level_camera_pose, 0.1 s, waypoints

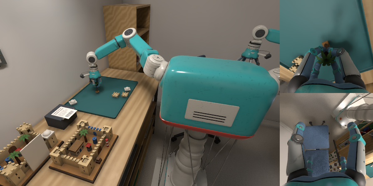R 652 371 863, 0 100 0, -96 0 27, 126, tips 0 -73 123, 72 0 123, 0 72 123, -72 0 123. L -313 560 955, -1 100 0, -100 -1 8, 6, tips 0 10 123, 10 0 124, 0 -10 124, -9 0 125. Base. Camera 632, 1 54 84, 100 -1 0
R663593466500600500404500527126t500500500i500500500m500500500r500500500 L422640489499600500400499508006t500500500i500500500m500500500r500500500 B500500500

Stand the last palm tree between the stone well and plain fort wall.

L422635487500600500400500509000t500492497i492500495m500511495r507500495
